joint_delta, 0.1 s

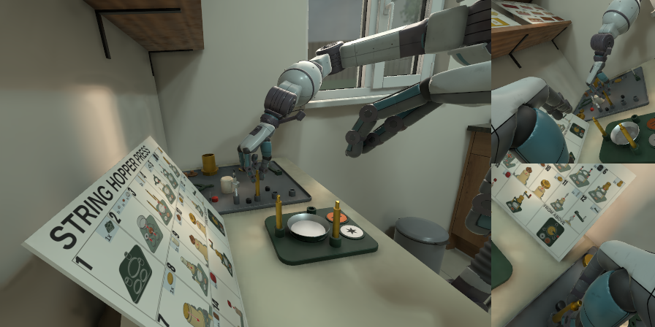R joints 106 58 -110 109 57 -39 42, 702 -229 90, 1 0 -100, 90 43 1, 1, tips 22 41 153, 25 70 155, 9 54 84. L joints -21 110 16 133 44 2 40, 536 192 234, 26 -36 -90, -51 73 -45, 119, tips 21 14 152, 30 -130 154, 6 -130 154. Torso joints 519. Base. Camera 742 435 344, -1 -95 -30, -100 4 -7

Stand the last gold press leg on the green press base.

R506503503504508494495499t501508498i501492498m500500497 L501500499500500500500500t500500500i500500500m500500500 B500500500
